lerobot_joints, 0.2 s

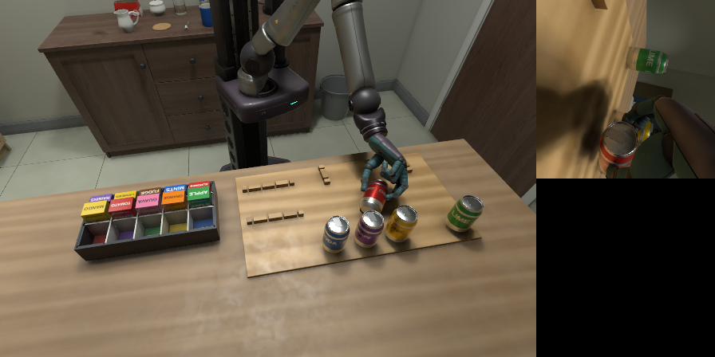R joints -44 39 -35 110 48 -23 -79, 630 33 59, 44 -72 -55, 85 52 0, 45, tips 16 14 124, 24 74 125, 6 73 125, -10 40 62, -21 39 56. Torso joints 560. Base. Camera 905 -419 623, -59 31 -74, 49 87 -3
{"j1.pos": -44.2, "j2.pos": 38.9, "j3.pos": -34.9, "j4.pos": 109.9, "j5.pos": 47.9, "j6.pos": -23.3, "j7.pos": -79.5, "grip.pos": 47, "thumb_x.pos": 15.9, "thumb_y.pos": 13.6, "thumb_z.pos": 124.2, "index_x.pos": 24.2, "index_y.pos": 74.3, "index_z.pos": 125.4, "middle_x.pos": 6.1, "middle_y.pos": 72.8, "middle_z.pos": 125.3, "ring_x.pos": -9.7, "ring_y.pos": 40.5, "ring_z.pos": 62.4, "little_x.pos": -20.5, "little_y.pos": 38.9, "little_z.pos": 56.2, "t1.pos": 560.4, "forward.pos": 0.0, "left.pos": 0.0, "turn_left.pos": 0.0}

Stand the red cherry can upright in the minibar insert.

{"j1.pos": -51.3, "j2.pos": 36.4, "j3.pos": -52.6, "j4.pos": 106.7, "j5.pos": 63.8, "j6.pos": 2.2, "j7.pos": -85.1, "grip.pos": 31, "thumb_x.pos": 16.7, "thumb_y.pos": 37.3, "thumb_z.pos": 120.2, "index_x.pos": 22.3, "index_y.pos": 60.6, "index_z.pos": 123.3, "middle_x.pos": 5.9, "middle_y.pos": 60.3, "middle_z.pos": 122.1, "ring_x.pos": -9.8, "ring_y.pos": 40.5, "ring_z.pos": 60.2, "little_x.pos": -20.1, "little_y.pos": 39.1, "little_z.pos": 54.9, "t1.pos": 560.3, "forward.pos": 0.0, "left.pos": 0.0, "turn_left.pos": 0.0}
